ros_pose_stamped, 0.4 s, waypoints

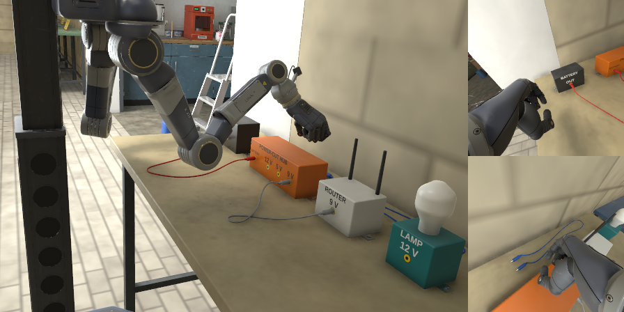R 611 -183 138, 29 24 -93, 54 -84 -4, 6, tips 18 32 107, 18 62 108, 6 43 74, -10 40 66, -21 39 60. L 310 329 195, 22 -33 -92, -97 -9 -21, 5, tips 18 -32 106, 18 -62 108, 6 -43 74, -10 -40 66, -21 -39 59. Base. Camera -163 -1212 499, 43 85 -32, 90 -43 7
right_pose: {position: {x: 0.6111, y: -0.1833, z: 0.1378}, orientation: {x: -0.942, y: -0.275, z: -0.178, w: 0.074}}
right_gripper: {position: 0.0056}
right_thumb: {thumb_x: 0.0180, thumb_y: 0.0321, thumb_z: 0.1068}
right_index: {index_x: 0.0179, index_y: 0.0620, index_z: 0.1076}
right_middle: {middle_x: 0.0065, middle_y: 0.0434, middle_z: 0.0740}
right_ring: {ring_x: -0.0099, ring_y: 0.0404, ring_z: 0.0659}
right_little: {little_x: -0.0210, little_y: 0.0392, little_z: 0.0596}
left_pose: {position: {x: 0.3099, y: 0.3293, z: 0.1952}, orientation: {x: 0.710, y: -0.675, z: 0.197, w: 0.042}}
left_gripper: {position: 0.0049}
left_thumb: {thumb_x: 0.0179, thumb_y: -0.0324, thumb_z: 0.1061}
left_index: {index_x: 0.0180, index_y: -0.0616, index_z: 0.1079}
left_middle: {middle_x: 0.0062, middle_y: -0.0431, middle_z: 0.0743}
left_ring: {ring_x: -0.0101, ring_y: -0.0404, ring_z: 0.0657}
left_little: {little_x: -0.0214, little_y: -0.0390, little_z: 0.0595}
base: {forward: 0.0000, left: 0.0000, turn_left: 0.000}

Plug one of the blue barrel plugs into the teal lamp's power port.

right_pose: {position: {x: 0.6352, y: -0.1870, z: 0.1330}, orientation: {x: -0.862, y: -0.470, z: -0.149, w: 0.120}}
right_gripper: {position: 0.0058}
right_thumb: {thumb_x: 0.0179, thumb_y: 0.0322, thumb_z: 0.1068}
right_index: {index_x: 0.0179, index_y: 0.0615, index_z: 0.1074}
right_middle: {middle_x: 0.0063, middle_y: 0.0437, middle_z: 0.0736}
right_ring: {ring_x: -0.0099, ring_y: 0.0404, ring_z: 0.0657}
right_little: {little_x: -0.0210, little_y: 0.0393, little_z: 0.0590}
left_pose: {position: {x: 0.3099, y: 0.3294, z: 0.1952}, orientation: {x: 0.710, y: -0.675, z: 0.197, w: 0.041}}
left_gripper: {position: 0.0051}
left_thumb: {thumb_x: 0.0179, thumb_y: -0.0325, thumb_z: 0.1061}
left_index: {index_x: 0.0179, index_y: -0.0622, index_z: 0.1077}
left_middle: {middle_x: 0.0061, middle_y: -0.0433, middle_z: 0.0738}
left_ring: {ring_x: -0.0101, ring_y: -0.0404, ring_z: 0.0658}
left_little: {little_x: -0.0211, little_y: -0.0391, little_z: 0.0595}
base: {forward: -0.0001, left: -0.0001, turn_left: 0.000}
